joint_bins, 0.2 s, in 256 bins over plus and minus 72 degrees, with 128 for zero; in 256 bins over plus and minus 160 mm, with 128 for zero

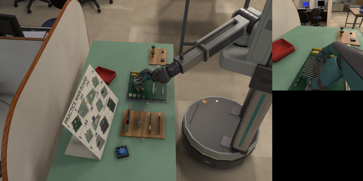R joints -57 75 133 -54 -77 153, 541 448 66, 60 24 -77, 37 -93 0, 54, tips 15 12 123, 24 81 123, 6 81 123, -8 29 65, -17 31 56. Torso joints 688. Base. Camera 9 1578 1228, 31 -63 -71, -90 -44 0

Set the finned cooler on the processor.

128 127 128 128 129 129 107 128 128 128 128 128 128 128 128 128 128 128 128 128 128 128 128 128 128 128
